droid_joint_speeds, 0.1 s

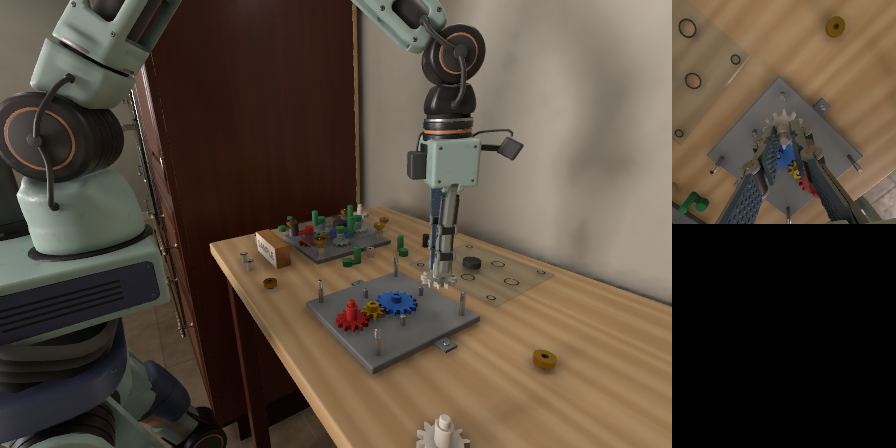R joints 24 33 -11 100 7 48 -3, 455 -273 105, 0 -1 -100, -57 -82 1, 17. Torso joints 395. Base. Camera 61 -583 332, 52 79 -32, 82 -56 -4

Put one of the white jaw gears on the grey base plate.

[-0.24, 0.12, 0.08, 0.07, 0.02, -0.16, 0.21, 0.93, 0.000, 0.000, 0.000, 0.00]
